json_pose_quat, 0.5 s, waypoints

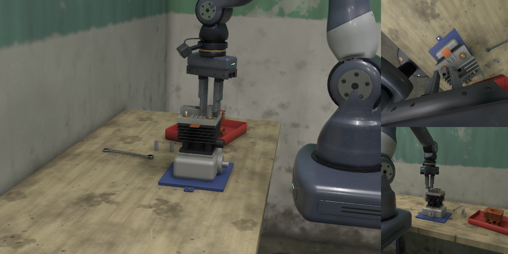R 382 -79 950, 0 0 -100, 92 -39 0, 26. Base. Camera 203 1101 1238, 18 -94 -27, -98 -20 3
{"arm": {"position": [0.382, -0.079, 0.950], "rotation": [0.001, 0.834, 0.551, 0.001], "gripper": 0.026}, "base": [0.000, 0.000, 0.000]}

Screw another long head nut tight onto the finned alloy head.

{"arm": {"position": [0.387, -0.092, 0.972], "rotation": [0.002, 0.832, 0.555, 0.003]}}
